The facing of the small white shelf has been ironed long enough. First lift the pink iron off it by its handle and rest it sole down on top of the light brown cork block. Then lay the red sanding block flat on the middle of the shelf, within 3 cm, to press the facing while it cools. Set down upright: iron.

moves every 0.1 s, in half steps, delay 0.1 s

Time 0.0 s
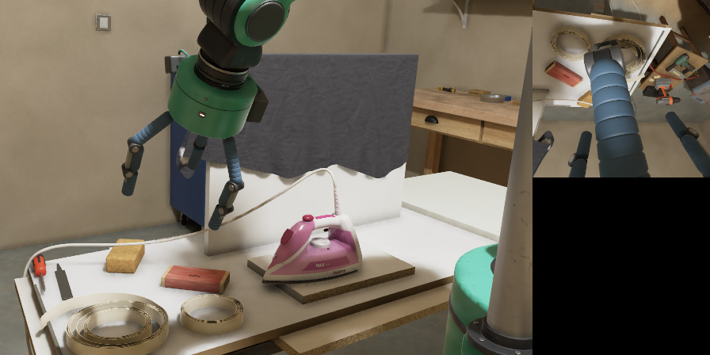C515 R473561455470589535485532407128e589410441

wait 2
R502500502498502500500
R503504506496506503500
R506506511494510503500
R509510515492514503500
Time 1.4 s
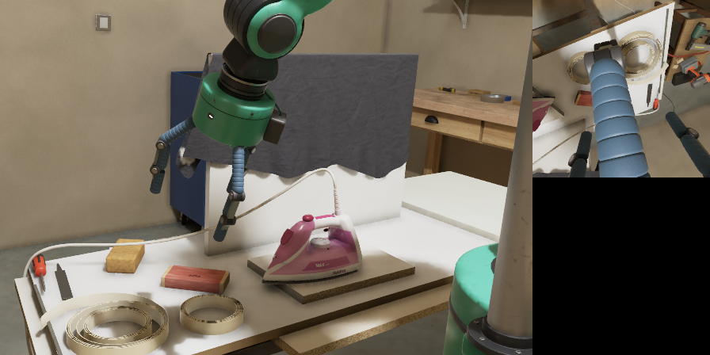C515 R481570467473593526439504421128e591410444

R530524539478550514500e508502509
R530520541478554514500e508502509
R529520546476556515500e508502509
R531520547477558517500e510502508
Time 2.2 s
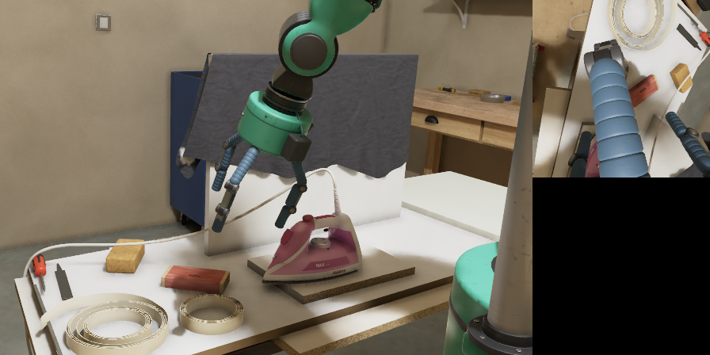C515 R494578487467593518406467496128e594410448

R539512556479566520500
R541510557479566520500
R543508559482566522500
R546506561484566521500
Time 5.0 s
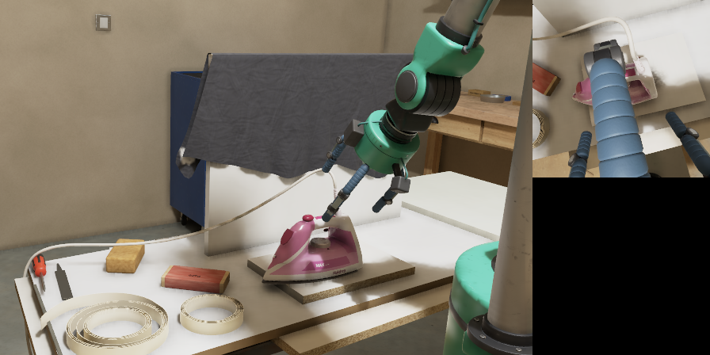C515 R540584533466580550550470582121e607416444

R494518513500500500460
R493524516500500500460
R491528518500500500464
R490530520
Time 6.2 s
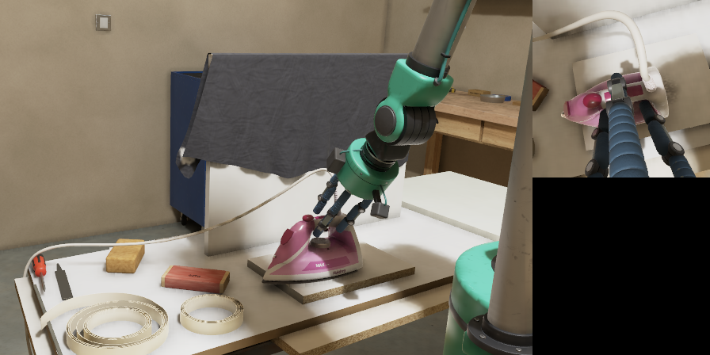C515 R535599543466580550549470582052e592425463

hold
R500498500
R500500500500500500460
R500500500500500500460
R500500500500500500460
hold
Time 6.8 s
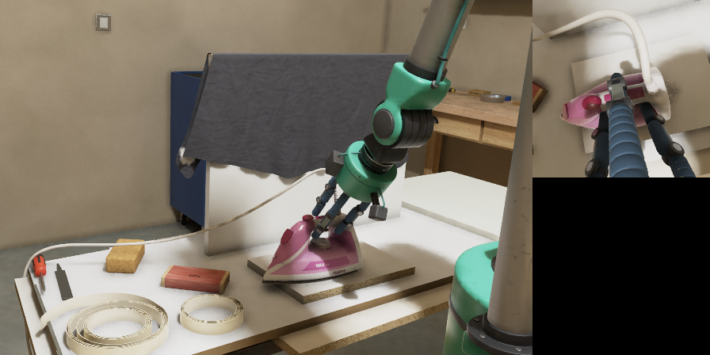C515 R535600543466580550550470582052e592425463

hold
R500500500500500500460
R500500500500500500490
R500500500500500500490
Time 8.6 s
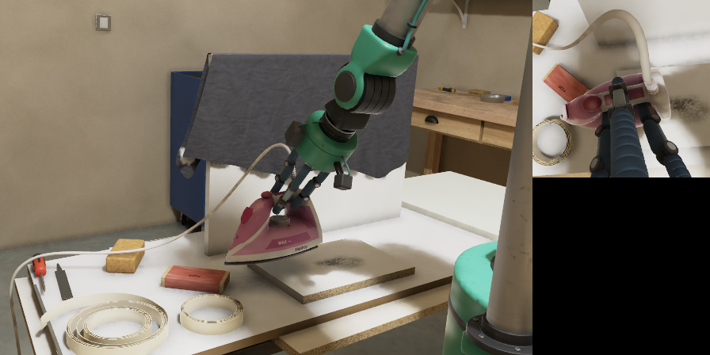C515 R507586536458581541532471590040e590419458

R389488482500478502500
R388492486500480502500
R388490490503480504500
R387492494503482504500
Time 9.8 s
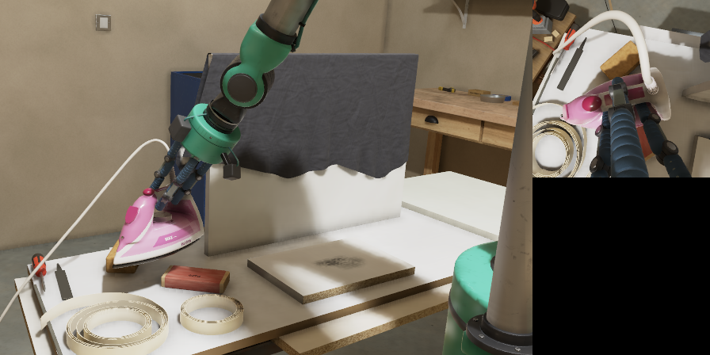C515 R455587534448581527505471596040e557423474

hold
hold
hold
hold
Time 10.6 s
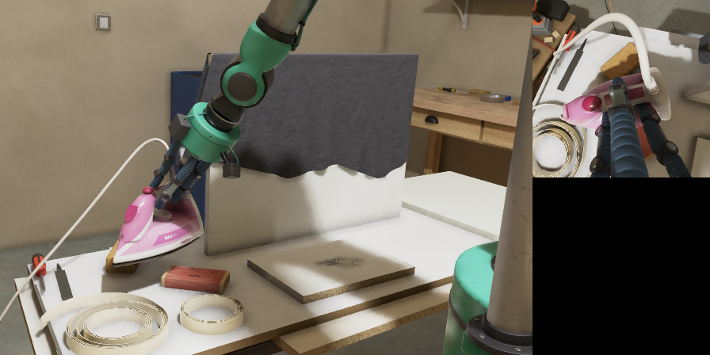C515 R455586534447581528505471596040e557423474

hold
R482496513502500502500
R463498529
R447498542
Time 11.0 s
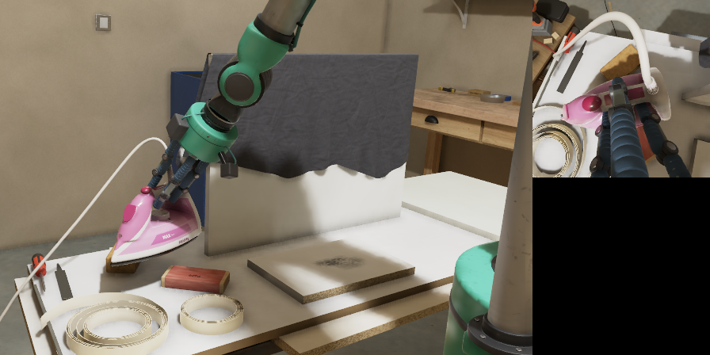C515 R451586537447580528506470595040e555424476

R442500547501500504500
R438500550
R442502549503500504500
R454512539
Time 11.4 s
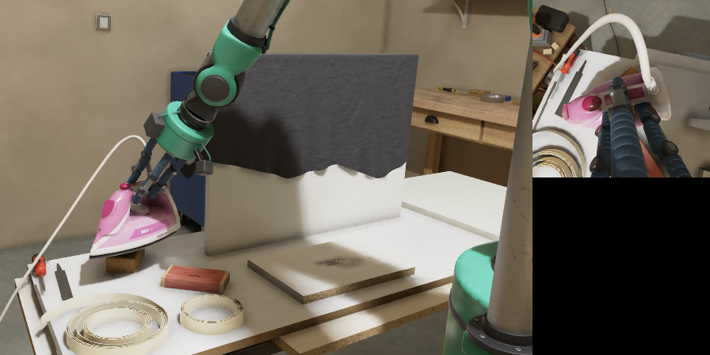C515 R438588548447580529506470595040e544428484

R470522524
R486526511
R496520503
R504512497
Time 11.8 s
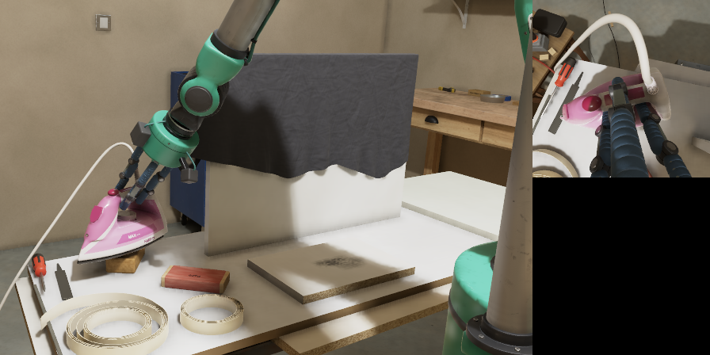C515 R434594551446579529506469595040e539434487

R504508497
R502504498
hold
hold
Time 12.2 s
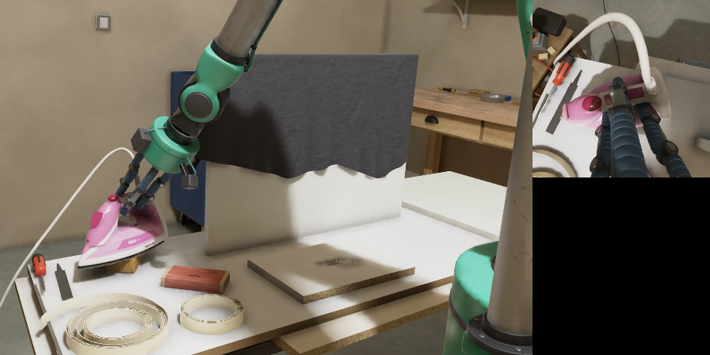C515 R434595551446579529506469595040e539435487

hold
R500502500502500500514
hold
hold
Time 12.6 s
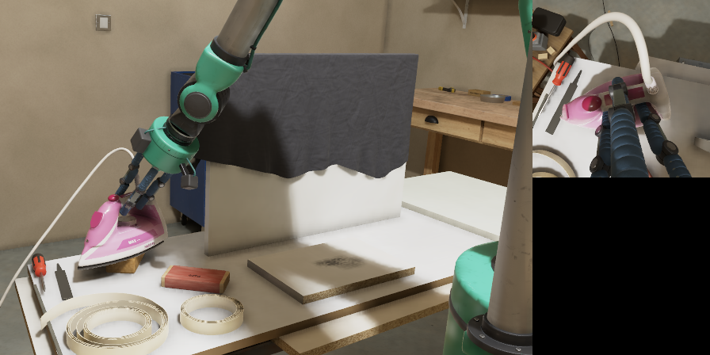C515 R434595551447579529506469595040e539436487

hold
hold
R500498502
R504494501
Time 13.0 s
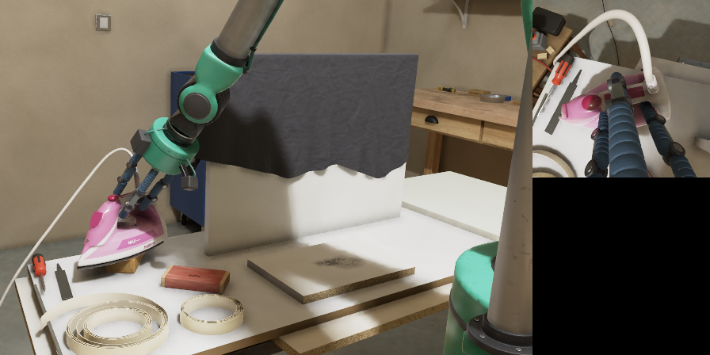C515 R434596551447579530506469595054e539436487

R511482494
R521466490
R532452484
R535450481
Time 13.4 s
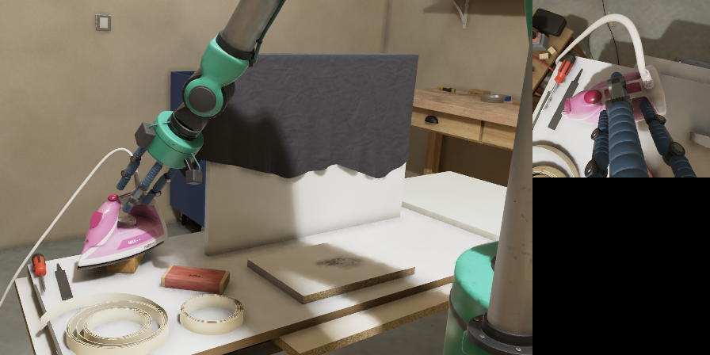C515 R438590549446579530506468595054e544431484

R531456482
R522468488
R509484494
hold
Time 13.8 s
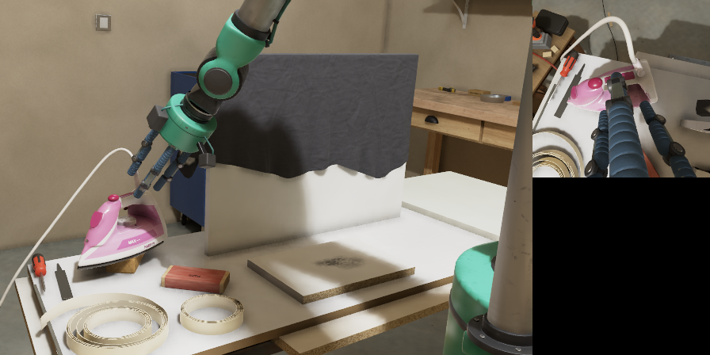C515 R443583546446579530506468595054e549424481

hold
hold
hold
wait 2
R500500500
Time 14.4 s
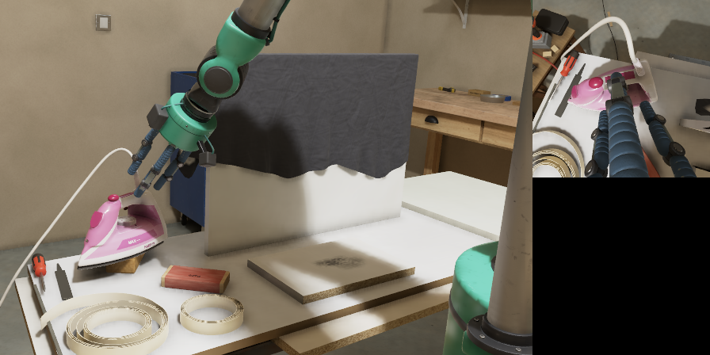C515 R443583546446579530506468595054e549424481

R500502500
hold
hold
R517512491500492502507
R537530479500484502518
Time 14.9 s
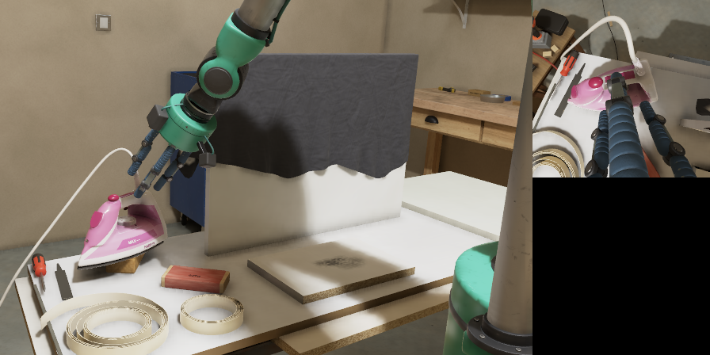C515 R443583546446579529505468595054e549424482

R555548469498476502500
R562554464498472502529
R570562461500472502500
R570562461500476502509
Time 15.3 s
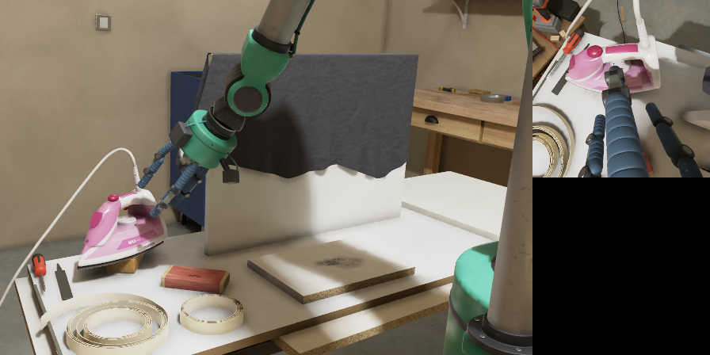C515 R454593540441578519489469594083e549425488

R570560461500480502500
R565554466498482502504
R552542472498486500500
R535530481500492500500
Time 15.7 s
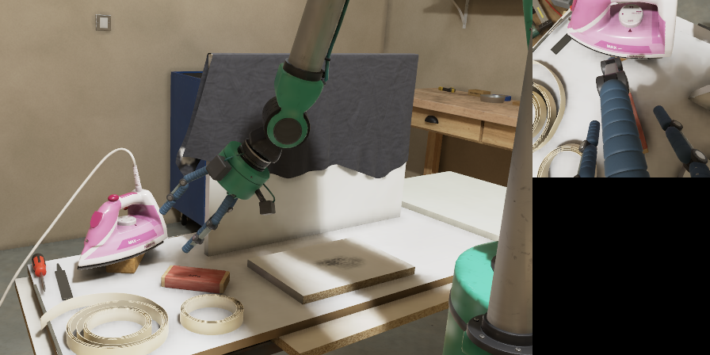C515 R468605532437577511477468592097e550430493

R518518488500496500500
hold
hold
R500500500
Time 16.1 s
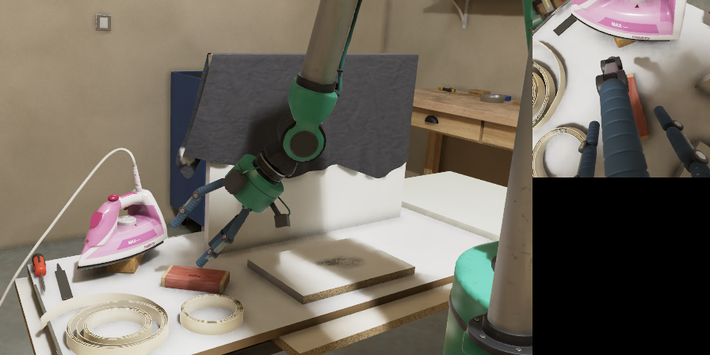C515 R472608530437577509474468591097e550431495

R500504500
R494524501500500498500
R488544502
R488552502
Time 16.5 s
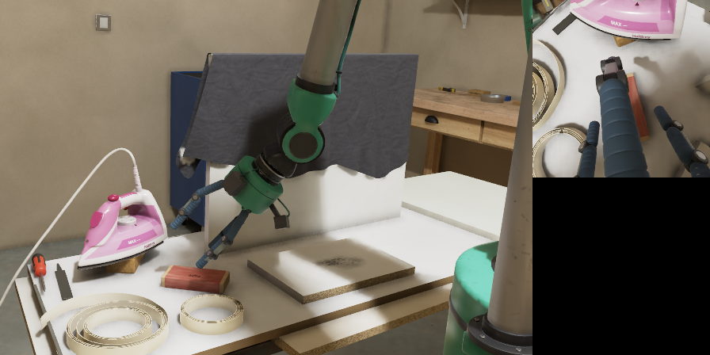C515 R471612530437577509474469591097e547435497

R490544502
R492536501
R492532501
R496520501
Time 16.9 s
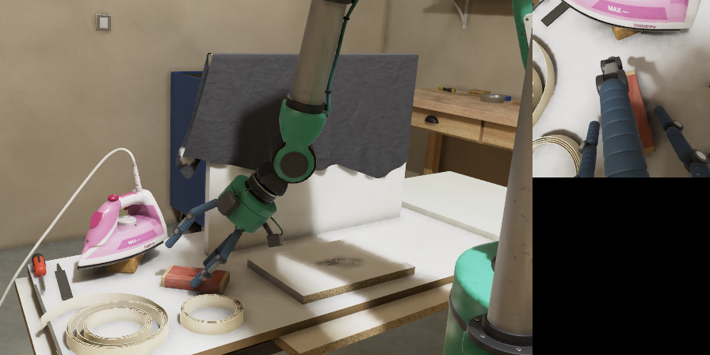C515 R469621530438578508474469591097e542442501

hold
hold
R500500500500500500460
R500500500500500500460
R500500500500500500460
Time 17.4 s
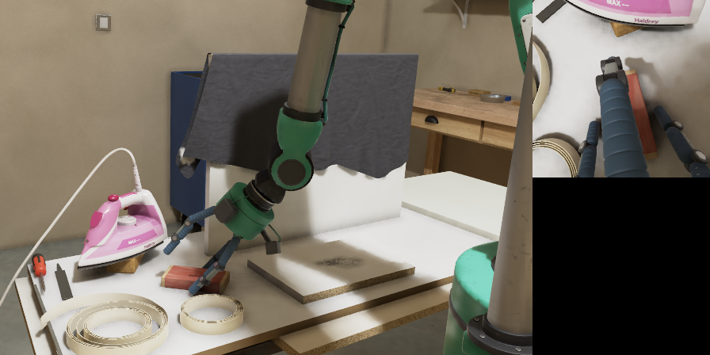C515 R468623531437577509474469591097e541443501

hold
hold
R500498500500500500460
R500498500500500500490
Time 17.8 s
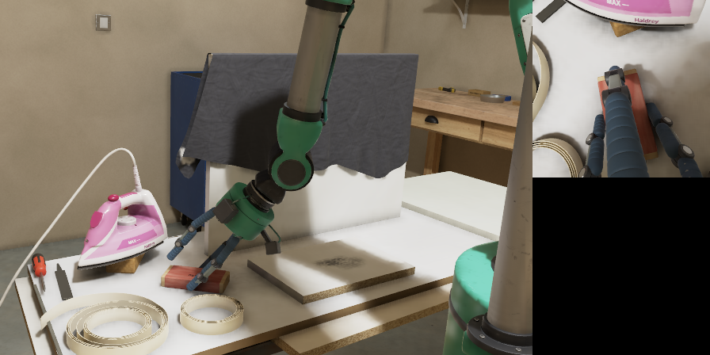C515 R468623531437577509474469591071e541443501

R500498500500500500490
R500500500500500500490
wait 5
R500474500
R504448501
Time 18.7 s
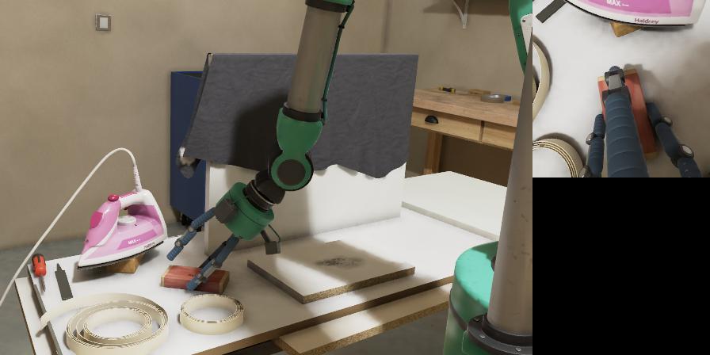C515 R468621531437577509474469591071e542441500

R522430508500508500500
R546434518500516500500
R572456527500524500500
R588480535500530500500
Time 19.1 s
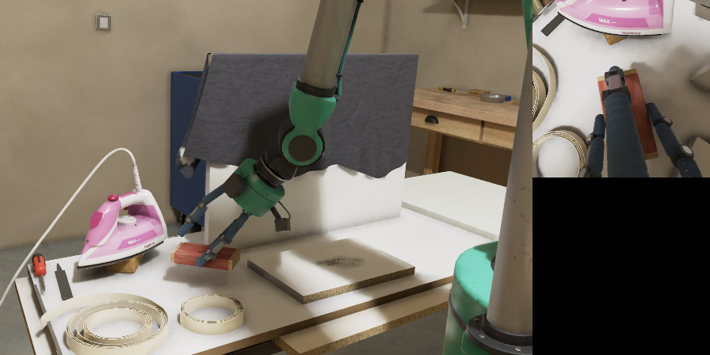C515 R477608534438577515483468593071e553431494

R597496539500534500500
R599496539502534500500
R601498538502534498500
R599502539502534498500
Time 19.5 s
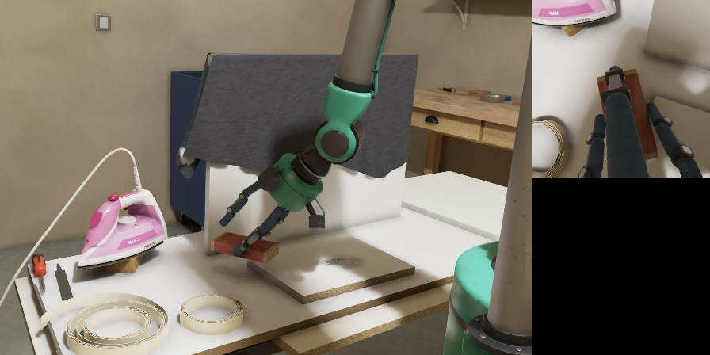C515 R497608542443577529505469595071e563428493

R599502539502536498500
R601504538500536498500
R601506538500534498500
R601508540502534498500
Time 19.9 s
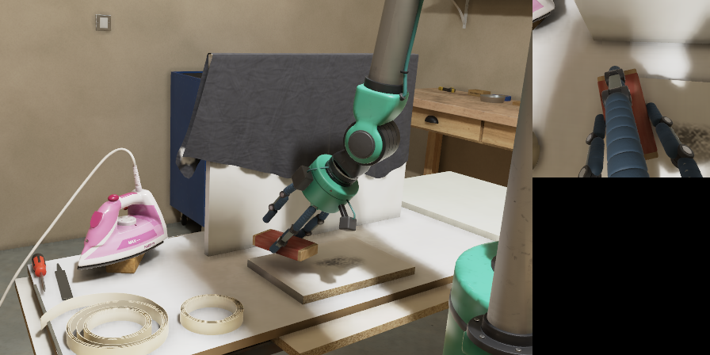C515 R518609550452577541528469591071e572428494

R597508539502534498500
R590508534502532498500
R572506527502526498500
R550502519502520498500
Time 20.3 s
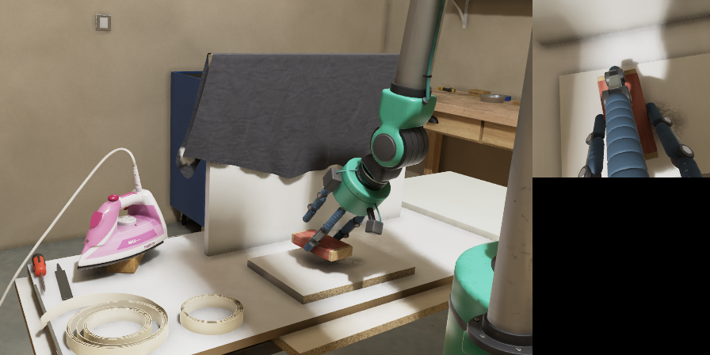C515 R536610557462577551546469583071e578428495

R527502511
hold
hold
R500498500
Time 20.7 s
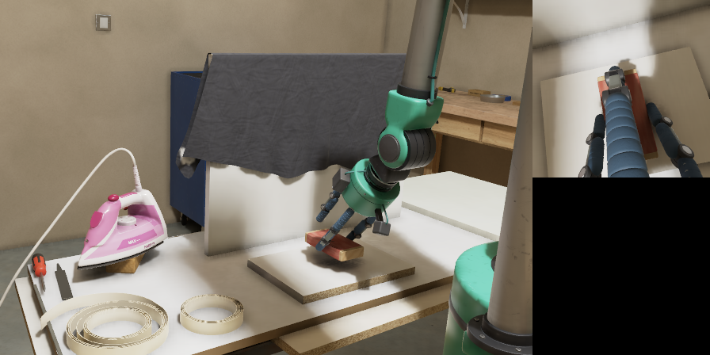C515 R539611558465577553550468581071e578428496

R500502500
R500514500
R500528500
R500530502500502502500
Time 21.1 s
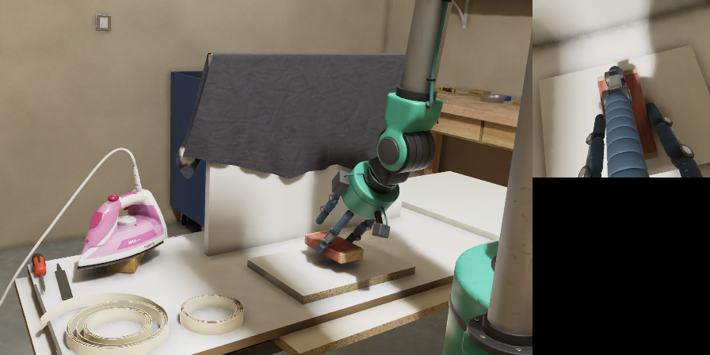C515 R539613558465577553550468581071e577431498

R500524500
R502516498
R500510500
R500506500
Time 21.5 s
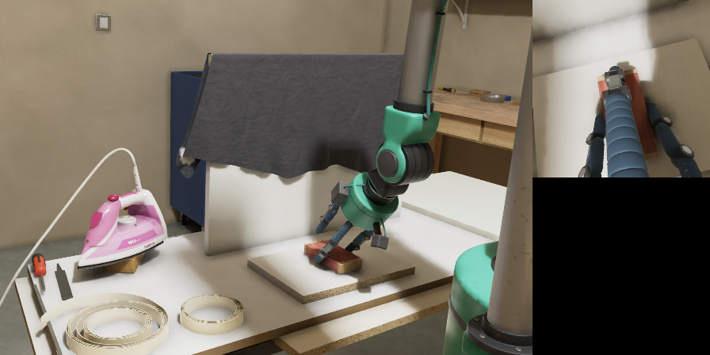C515 R539617558465577553551468580071e575434502

hold
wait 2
R500500500500500500526
hold
hold
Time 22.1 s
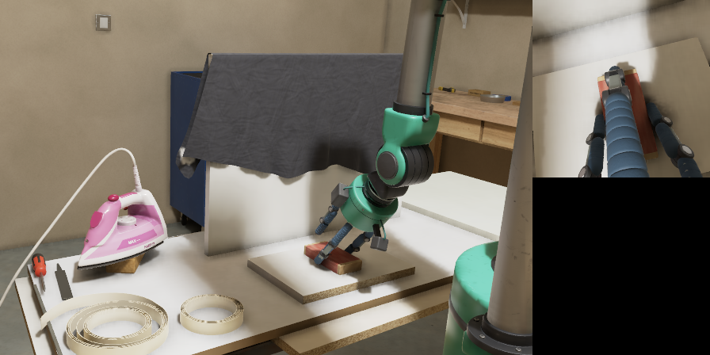C515 R539618558465577553551468580071e575435502

hold
hold
hold
R502488498
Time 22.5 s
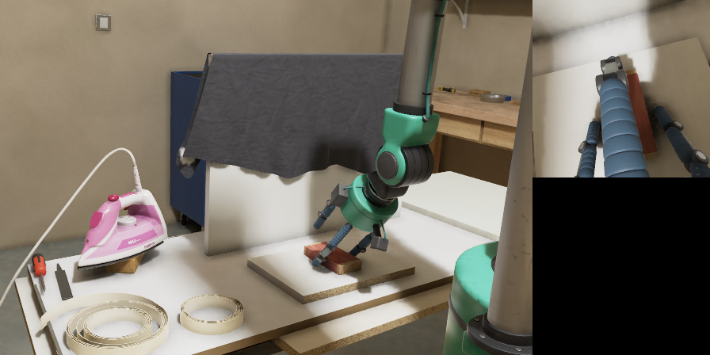C515 R539618558465577553551468580098e575435502

R505468495
R508446490500500500505
R511430484
R514424477500500500514
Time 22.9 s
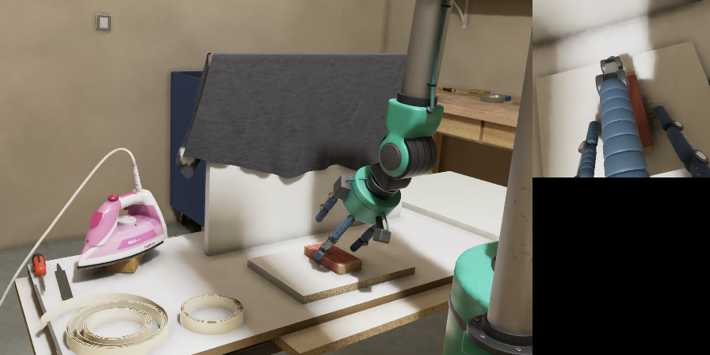C515 R541610557465577553551468580098e580426493

R516422475
R514432479500498498516
R511446484
R506466491498500500500
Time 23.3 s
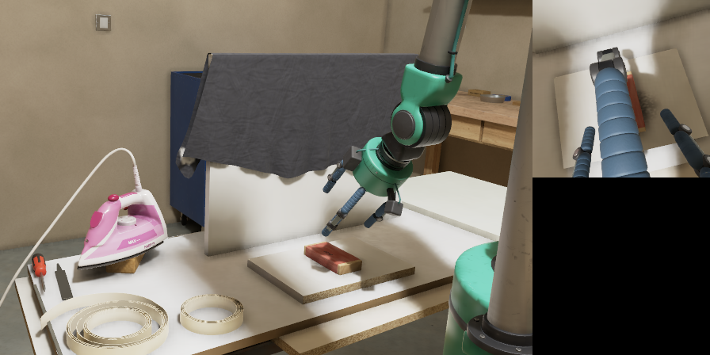C515 R544595552465577553550468580116e589416477

hold
hold
hold
hold
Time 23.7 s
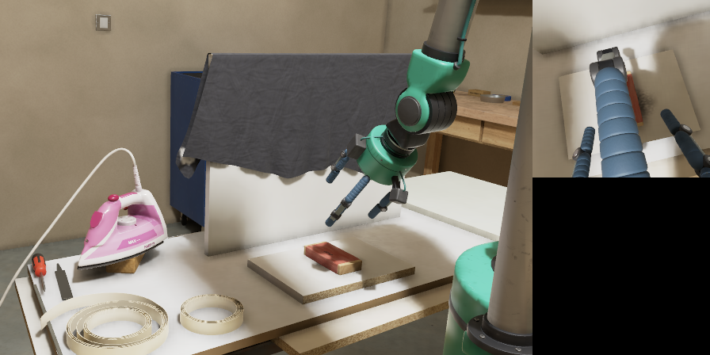C515 R544592551464577552550469580116e591415475

hold
hold
hold
hold
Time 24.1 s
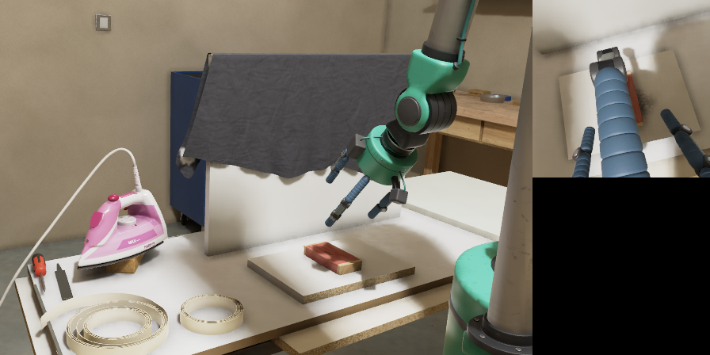C515 R544592551464577552550469580116e590415475

hold
hold
hold
hold
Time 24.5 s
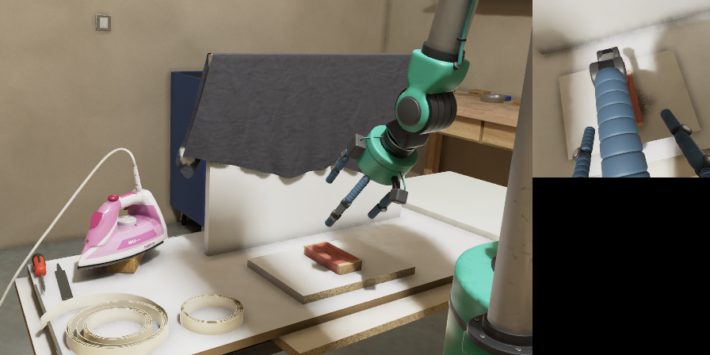C515 R544592551464577552550469580116e590415475

done
